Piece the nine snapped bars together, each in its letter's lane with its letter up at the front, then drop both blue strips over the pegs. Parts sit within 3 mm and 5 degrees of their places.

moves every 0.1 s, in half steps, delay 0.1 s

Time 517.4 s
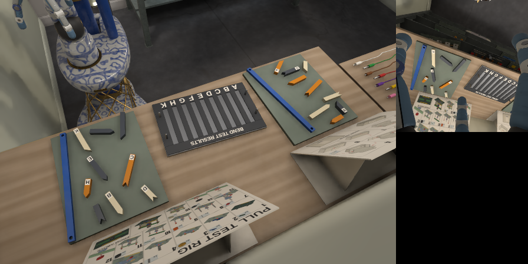C560 R400610398500600500595500530142t500418647i571541647m429541647e370590460

hold
R499504496t500506500i495497500m505497500
R500510492500498500500t500512500i490494500m510494500
R502522481500496500500i490494500m510494500
R504536469500494500500t500509499i491495499m509495499
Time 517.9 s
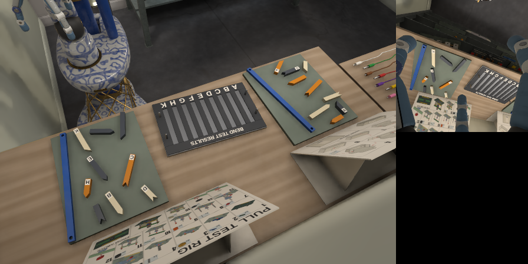C560 R400611397500600500595500531131t500427647i564537647m436537647e370590460

R503550456500492500500t500506500i491495500m509495500
R504562448498490502500t500506500i490495500m510495500
R503566444498488502500t500506500i490494500m510494500
R504568440498488500500t500507500i490494500m510494500
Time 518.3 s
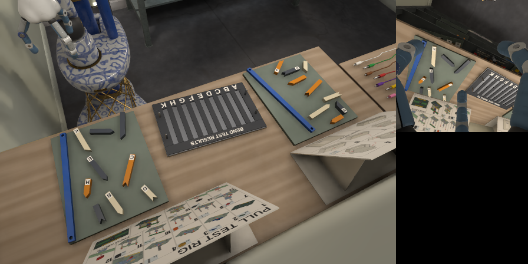C560 R401623387499600500593501537108t500435647i553531647m447531647e371591456

R506568440498488500500t500507500i490494500m510494500
R506570442498488500500t500508500i490494500m510494500
R504570442498488500500t500508500i490494500m510494500
R504570440498488500500t500509500i490494500m510494500
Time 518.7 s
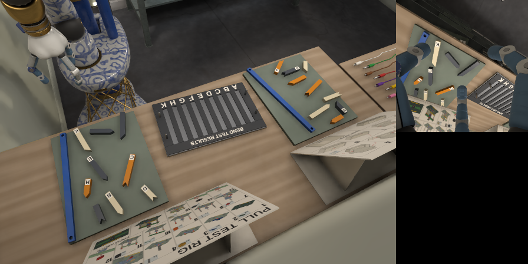C560 R402639373498600500589501546084t500444647i541524647m459524647e374593449

R506568440498488500500t500509500i489494500m511494500
R506568442498488500500t500509500i489494500m511494500
R504570442498488500500t500512500i489494500m511494500
R504570442498488500500t500512500i495497500m505497500
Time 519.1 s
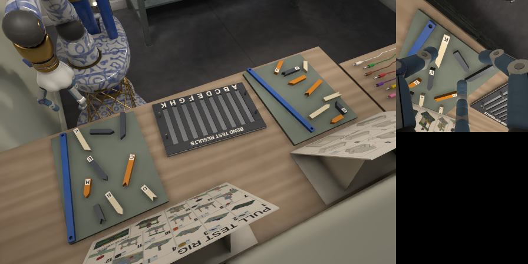C560 R403654360498600499584502554059t500455647i529517647m471517647e378598438

R505568446498488500500t500512500i496497500m504497500
R503566454498490500500t500512500
R501554467498494500500t500503499i493496498m507496498
R502536479t500510496i484491493m516491493
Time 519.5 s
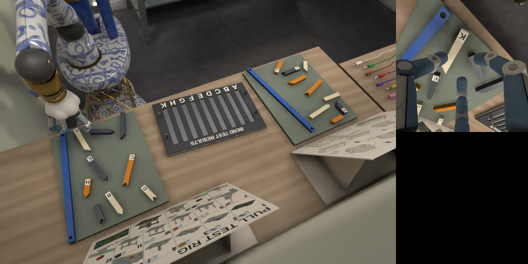C560 R404669349497600499580503561041t500470647i524514647m476514647e380604427

R502520491498498500500t500501500i499500500m501500500
R502508498t500508499i495497498m505497498
Rt500499502i508505503m492505503
hold
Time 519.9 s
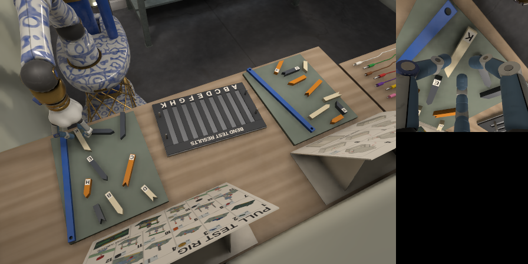C560 R404673347497600498579503562026t500475645i517510644m483510644e381606425

hold
R498510498i503502501m497502501
R495530497500500498500
R497538496
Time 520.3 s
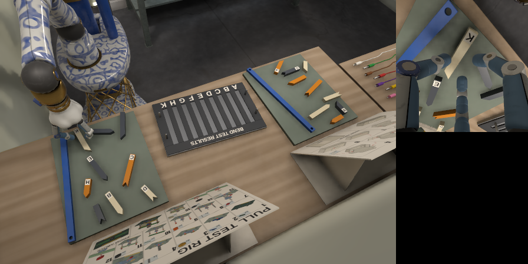C560 R404675347497600498579503562036t500473646i522513646m478513646e381606425

R500534498
R500524500
R498516500
hold
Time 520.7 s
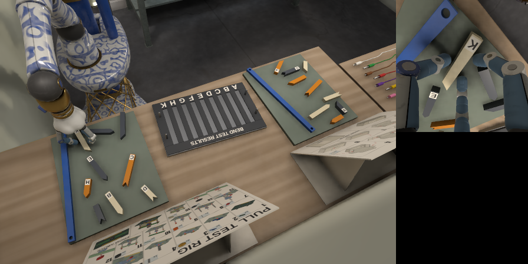C560 R404682346498600498579503562036t500473646i522513646m477513646e381607424

R500502500
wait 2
R500498500t500503500i498499500m502499500
Rt500509500i493496500m507496500
R500498500t500504499i498499499m502499499
Rt500509497i488493495m512493495
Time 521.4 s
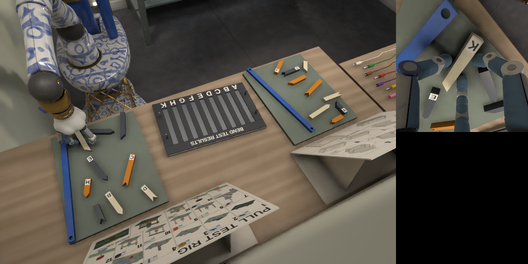C560 R404683346498600498579503562032t500476647i521512646m479512646e381607424

R500498500t500503500i498499500m502498500
Rt500498501
Rt500501500i502500501m498500501
R500496500t500510495i489493494m511493494
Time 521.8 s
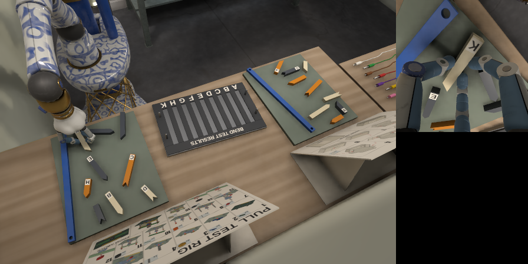C560 R404682346498600498579503561022t500480647i516510646m484510646e381607424

R500486500t500519490i479487486m521487486
R500474500t500521488i476485483m524485483
R498460502t500521488i484487488m516487487
R496452509500502500500t500523488i489486491m512486490
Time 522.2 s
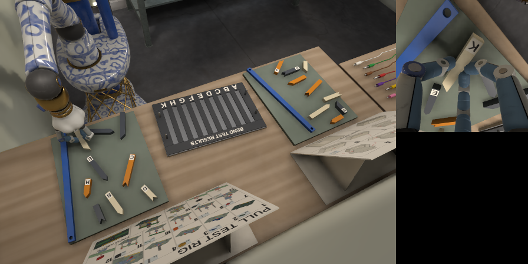C560 R404679346498600498579503561010t500482645i506508641m494508641e381607424

R493456524500506500500t500521489i485487488m515487488
R487466544500510500500i485486488
R477482568500518502500
R471492588500522502500
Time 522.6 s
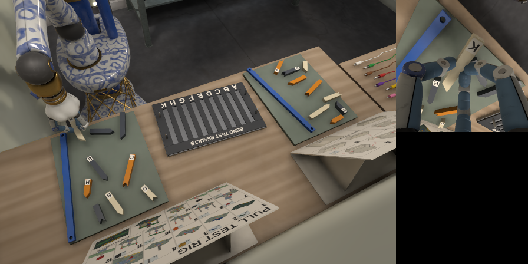C560 R402670352498600498581503558009t500482645i505508641m494508641e379602430

R468498601500526500500
R463498608502528500500
R461498610502528502500
R465498607502528502500
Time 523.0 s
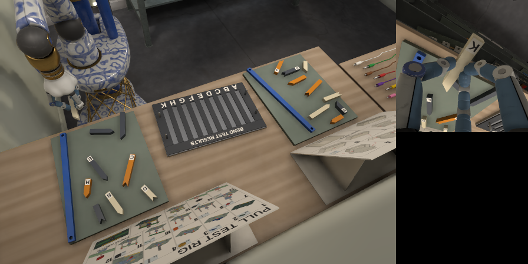C560 R395670373498600497591503541009t500482645i505508641m494508641e372592450

R470498594502524502500
R475500577502520502500
R482500551502514502500
R488500531502508502500
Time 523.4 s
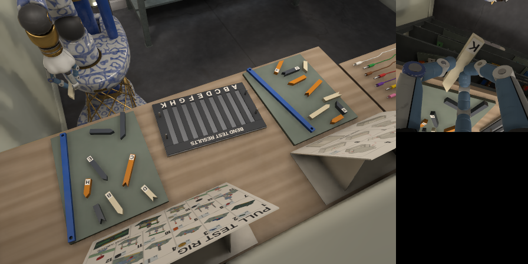C560 R388670394497600498597504524009t500482645i505508641m494508641e364589469

R495500513
hold
hold
hold
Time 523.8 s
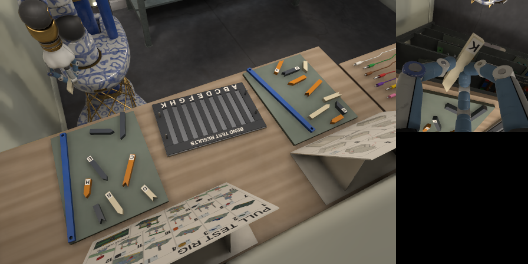C560 R386670398496600499598504520009t500482645i505508641m494508641e363589473

B504504501
B511511504
B519519507
R502500500 B527526509
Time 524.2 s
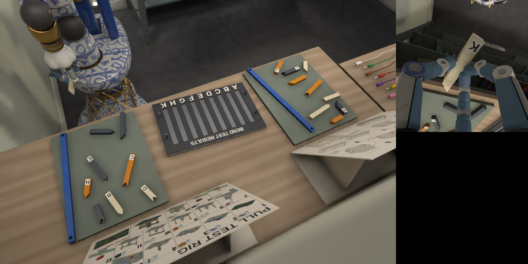C560 R389670397496600499598504521009t500482645i505508641m494508641e366589471

B533532511
B538537514
B541541515
B544544516
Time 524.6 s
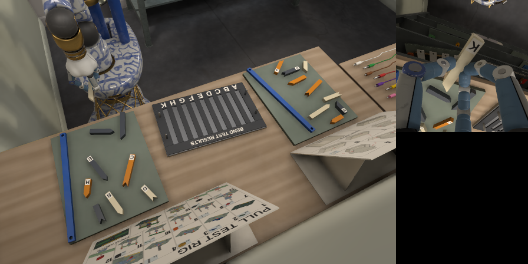C560 R410670388496600499597504524009t500482645i505508641m494508641e383589462

B545545516
B546545516
B544543515
B541541515
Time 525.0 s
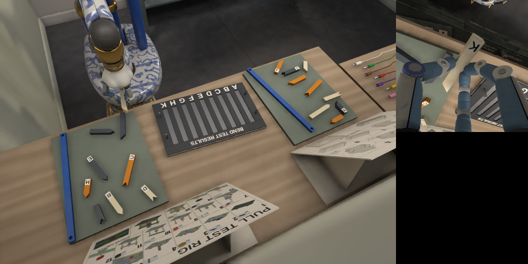C560 R440670378496600499596504529009t500482645i505508641m494508641e410589451

B537537513
B531531511
B525524509
B518517507
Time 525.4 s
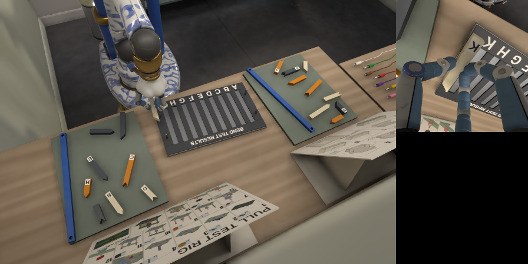C560 R465670371496600499594504533009t500482645i505508641m494508641e432589442

B510510504
hold
hold
hold
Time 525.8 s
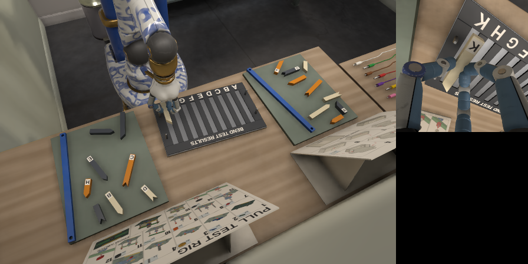C560 R473670369496600499594504534009t500482645i505508641m494508641e439589440

hold
R508532498498500500500
R512560498498500502500
R510552498
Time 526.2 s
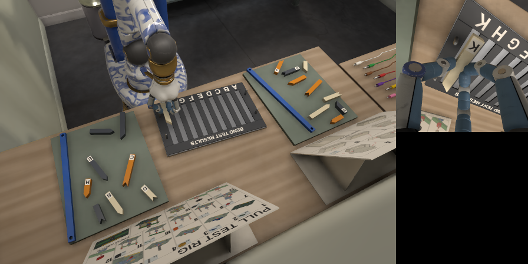C560 R473673369496600498594504534009t500482645i505508641m494508641e439589439

R504532501
R500518502
R500512500
R500510500
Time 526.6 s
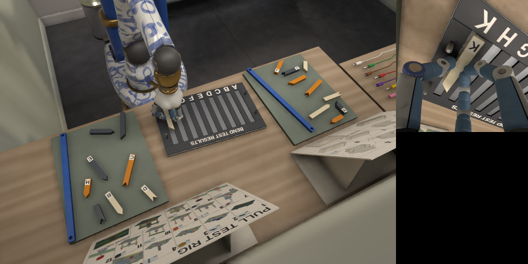C560 R474681368495600498594505534009t500482645i505508641m494508641e441589436

R500508500
R500504500
R500502500
hold
hold
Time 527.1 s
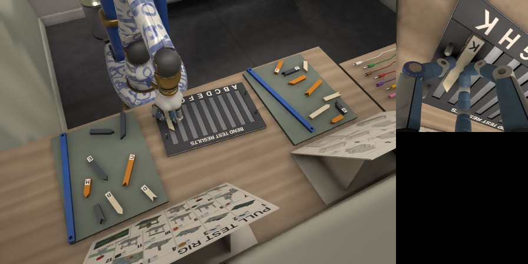C560 R474683368495600498594506534009t500482645i505508641m494508641e442589435

Rt500511495i492493494m508493494
R500500500t500501500i499500500m501500500
Rt500499500i501500500m499500500
Rt500498500i501501500m499501500
Rt500498500i502500500m498500500
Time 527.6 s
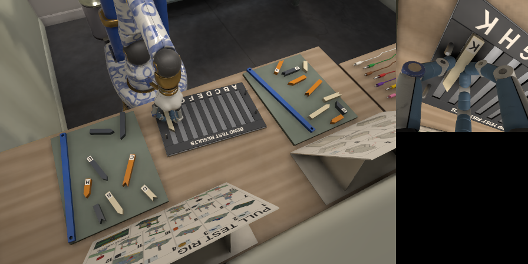C560 R474683368495600498594506534013t500481645i506510642m493510642e442589435

R500500500t500497500i502501500m498501500
Rt500493501i510503502m491503502
Rt500491501i514503503m487503503
Rt500491501i512502503m488502503
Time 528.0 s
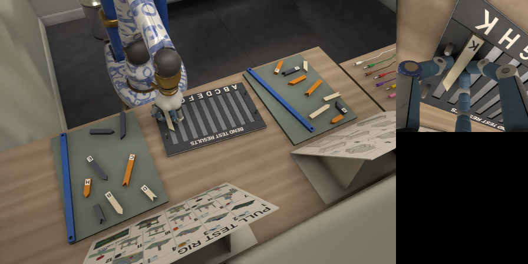C560 R474683368495600498594505534021t500476645i512511643m488511643e442589435

R500498500t500493501i508501503m492501503
R500488500t500500501i506501503m494501503
R500474500t500503500i506501502m494502502
R500460498t500504500i502501501m498501501
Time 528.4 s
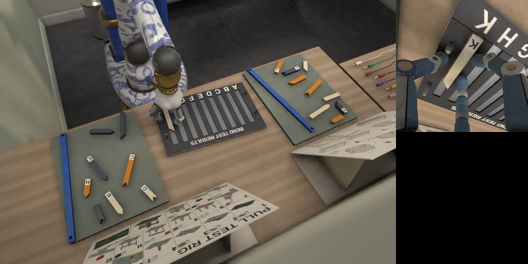C560 R475681368495600498594505534038t500470647i522513646m478513647e441589436

R496450493500502500500
R487456476500506500500m501500500
R477468458500510500500
R464484436500516500500
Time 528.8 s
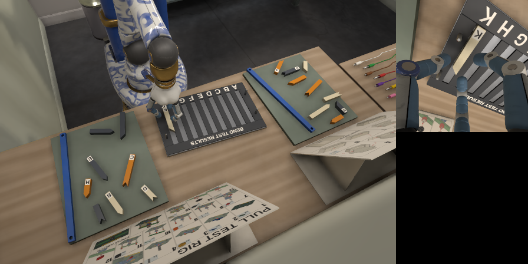C560 R473671365495600498595505531038t500473647i523514647m477514647e440589437

R452496418500520500500
R446500405500524498500
R442502400500526498500
R442504398500526500500
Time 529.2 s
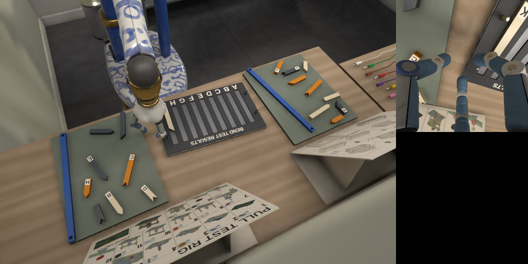C560 R462670346496600499599504515038t500473647i523514647m477514647e444590426

R442506400498526500500
R450514414498522498500
R459522431498518498500
R471522451498512500500
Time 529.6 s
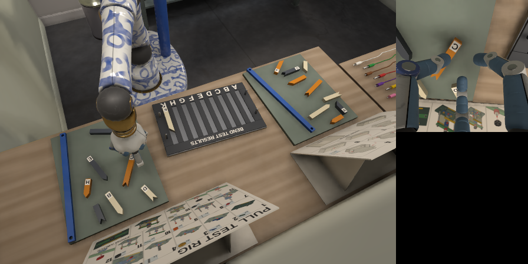C560 R451672326497600501600503498038t500473647i523514647m477514647e448596407

R484516471498508500500
R493508487
hold
hold
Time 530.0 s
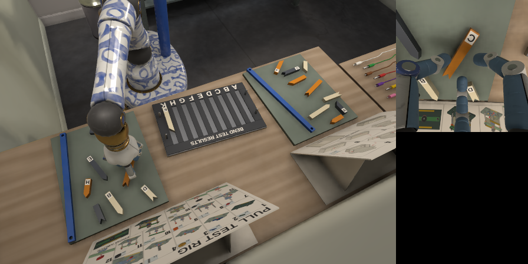C560 R448675320497600500600503492038t500473647i523514647m477514647e448600400

hold
R500512500
R500526498
R500532498
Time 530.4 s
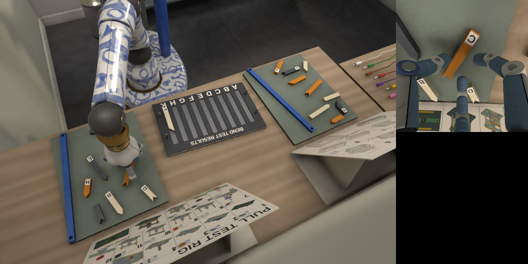C560 R448677320497600500600503492038t500473647i523514647m477514647e448600400

R500530500
R500522502
R500512500
R500506500
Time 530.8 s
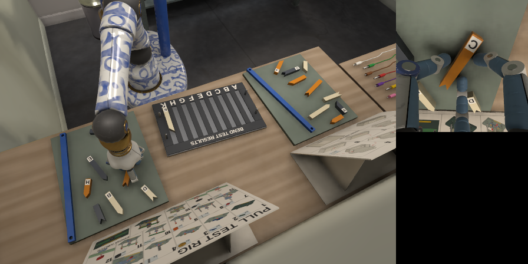C560 R448682320497600500600503492038t500473647i523514647m477514647e448600399

hold
hold
R500498500t500505500i495497500m506497500
Rt500511500i490494500m510494500
Rt500503499i495497498m505497498
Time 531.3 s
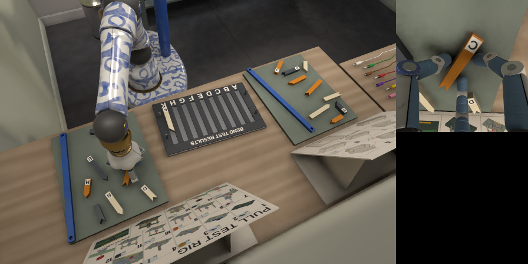C560 R448683320497600500600503492033t500475647i521513647m479512647e448600398

Rt500511496i486492493m514492493
Rt500518491i478487486m522487486
R498498500t500524488i473484482m526484482
Ri479486485m521486485
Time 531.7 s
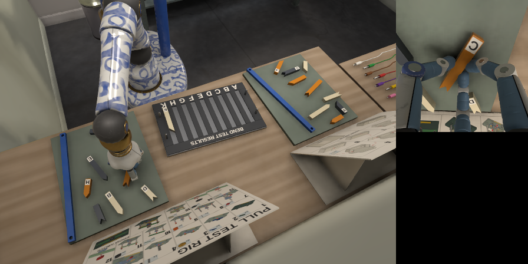C560 R448683320497600500600503492010t500481645i507508642m493508642e448600399

R500496500i484486487m516486487
R500486500
R500474500
R502460502
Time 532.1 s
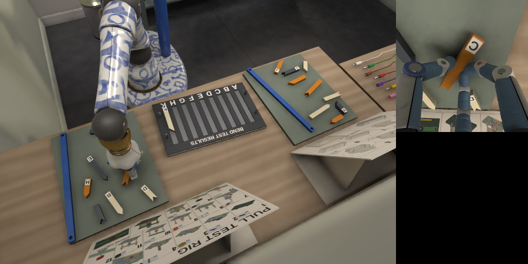C560 R448680320497600500600503492009t500482645i505508642m494508642e448600399

R507450505
R522456518500496500500
R539468533500494500500
R562482551500492500500
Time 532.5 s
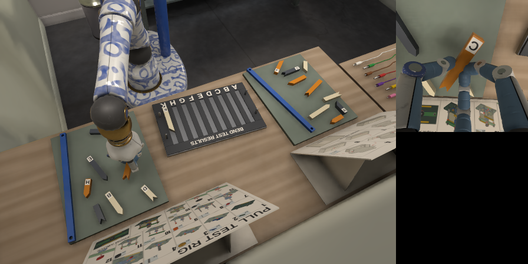C560 R451671323497600500600503494009t500482645i505508642m494508642e448598402

R577494566500488500500
R589498576500486502500
R596500580502484500500
R597500582502484500500
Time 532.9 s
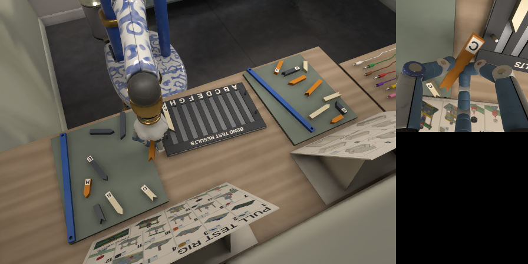C560 R469670338496600499600504504009t500482645i505508642m494508642e449594414

R597498582502486500500
R599498582502486500500
R599500582502486500500
R599500582502484500500
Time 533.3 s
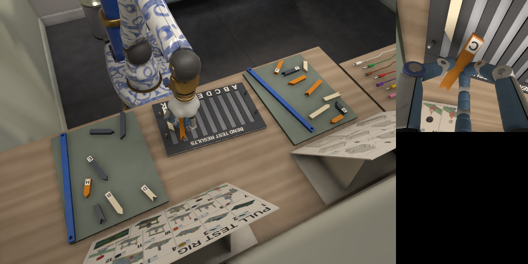C560 R490670356496600498599504515009t500482645i505508642m494508642e450591423

R597500582502484500500
R596502580502486498500
R594504579502486498500
R582508569500488500500
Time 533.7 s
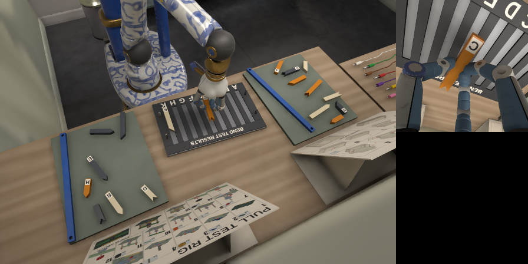C560 R512670374496600498596504526009t500482645i505508642m494508642e453591427

R567514556500490500500
R545516538502492498500
R525512521
R512506510
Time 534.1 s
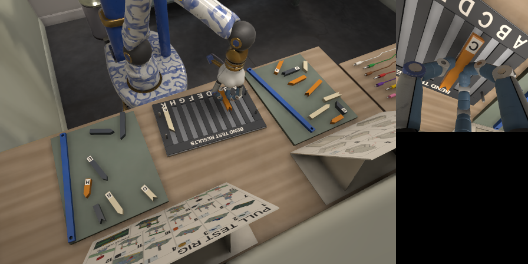C560 R524673385496600498594505533009t500482645i505508642m494508642e458592426

hold
hold
hold
hold
